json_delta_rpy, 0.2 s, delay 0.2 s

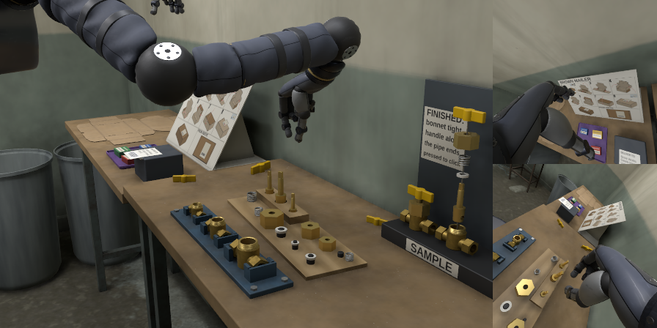R 313 -586 192, 3 5 -100, 52 85 6, 8, tips 15 30 124, 16 62 125, 6 43 74, -10 40 66, -21 39 60. L 580 -94 427, 0 0 -100, -100 0 0, 96, tips 15 12 123, 21 -106 124, 4 -106 125, -13 -107 122, -28 -104 102. Base. Camera -624 -1000 448, 83 47 -30, 48 -88 -3

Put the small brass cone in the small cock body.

{"right": {"position": {"x": 0.3, "y": -0.3, "z": -25.7}, "grip": 0.10, "middle": {"middle_x": 0.1, "middle_y": 0.0, "middle_z": -1.4}}}
